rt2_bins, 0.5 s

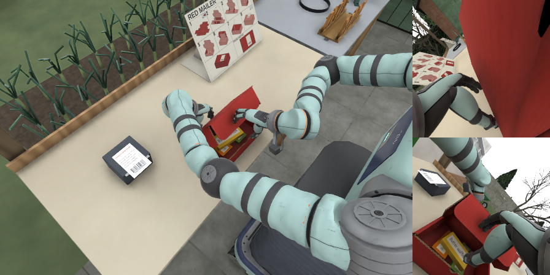R 396 25 181, 29 0 -96, 96 0 29, 59, tips 13 3 104, 18 74 106, 3 75 105. L 548 42 78, -10 -1 -99, -7 100 0, 66, tips 11 -1 105, 17 -79 106, 3 -80 105. Base. Camera 197 457 829, 34 -42 -84, -75 -66 3

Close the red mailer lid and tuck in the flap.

0 128 128 166 128 195 129 62 128 128 128 128 128 128 128 129 128 128 128 128 128 128 128 40 128 128 128 128 128 128 128 128 128 128 128 128
